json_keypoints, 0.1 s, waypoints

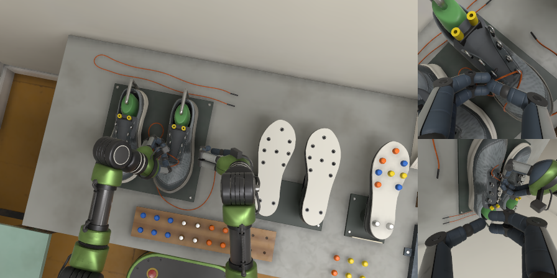R 621 -21 181, 31 64 -70, -33 76 55, 3, tips 0 -11 129, 12 10 131, -12 9 130. L 610 112 81, 45 -24 -86, -74 -64 -21, 0, tips 0 7 127, 12 -4 130, -12 -2 129. Base. Camera 489 -66 1452, 13 4 -99, 19 -98 -1
{"right": {"points": [583.6, -97.9, 264.9, 625.0, -29.7, 174.5, 617.3, -11.9, 187.4], "thumb": [0.0, -10.9, 129.4], "index": [11.5, 9.9, 131.1], "middle": [-11.5, 9.0, 130.4]}, "left": {"points": [555.2, 140.7, 184.0, 602.4, 105.4, 79.0, 617.1, 118.3, 83.2], "thumb": [0.0, 7.4, 127.0], "index": [11.5, -3.9, 130.0], "middle": [-11.5, -2.3, 129.5]}, "base": [0.0, 0.0, 0.000]}

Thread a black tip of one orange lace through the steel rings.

{"right": {"points": [583.6, -98.8, 265.2, 625.0, -30.8, 174.6, 617.0, -12.4, 188.0], "index": [11.5, 10.2, 130.8], "middle": [-11.5, 9.1, 130.3]}, "left": {"points": [564.7, 122.9, 194.7, 602.7, 100.3, 82.7, 615.1, 115.8, 85.6], "thumb": [0.0, 6.8, 127.2], "index": [11.5, -2.7, 129.1], "middle": [-11.5, -1.5, 129.0]}, "base": [-0.6, 0.2, 0.000]}
